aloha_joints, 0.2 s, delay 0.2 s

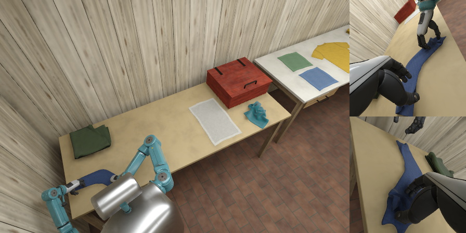R joints 91 35 -107 132 30 -79 94, 423 -77 817, 1 0 -100, 97 24 1, 50, tips 15 14 124, 21 79 125, 5 80 125. L joints 56 16 -18 88 65 -99 -45, 551 122 898, 1 -8 -100, -18 98 -8, 40, tips 15 -19 124, 21 -74 126, 4 -74 125. Torso joints 232. Base. Camera -295 29 2299, 44 -44 -78, -74 -67 -4
[0.974, 0.272, -0.311, 1.534, 1.127, -1.735, -0.781, 0.41, 0.015, -0.019, 0.124, 0.021, -0.074, 0.126, 0.004, -0.074, 0.125, 1.583, 0.603, -1.864, 2.296, 0.527, -1.385, 1.637, 0.52, 0.015, 0.014, 0.124, 0.021, 0.079, 0.125, 0.005, 0.080, 0.125, 0.232, 0.000, 0.000, 0.000]

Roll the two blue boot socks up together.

[0.975, 0.272, -0.311, 1.533, 1.127, -1.735, -0.782, 0.42, 0.015, -0.019, 0.124, 0.021, -0.075, 0.125, 0.004, -0.075, 0.125, 1.580, 0.597, -1.861, 2.272, 0.535, -1.370, 1.625, 0.38, 0.015, 0.022, 0.124, 0.021, 0.071, 0.125, 0.004, 0.073, 0.125, 0.232, 0.000, 0.000, 0.000]
